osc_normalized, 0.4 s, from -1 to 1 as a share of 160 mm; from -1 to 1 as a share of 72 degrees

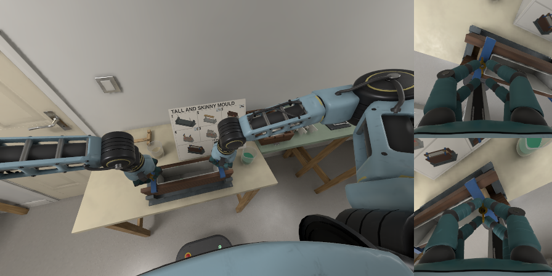R 396 -139 1077, 19 0 -98, -48 -87 -9, 0, tips 19 -8 131, 19 7 131, -19 8 131, -19 -7 131. L 394 137 1093, 19 0 -98, 32 -95 7, 8, tips 19 12 131, 19 -12 131, -19 -12 131, -19 12 131. Base. Head -13 50. Camera 129 -18 1571, 62 -15 -77, -23 -97 0

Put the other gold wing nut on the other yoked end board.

[0.002, 0.001, -0.033, 0.000, 0.000, 0.000, 1.00, 0.000, 0.000, 0.000, 0.000, 0.000, 0.000, 0.000, 0.000, 0.000, 0.000, 0.000, 0.000, 0.000, 0.000, 0.000, 0.000, 0.000, 0.000, 0.85, 0.000, 0.000, 0.000, 0.000, 0.000, 0.000, 0.000, 0.000, 0.000, 0.000, 0.000, 0.000, 0.000, 0.000, 0.000, 0.000, 0.000]
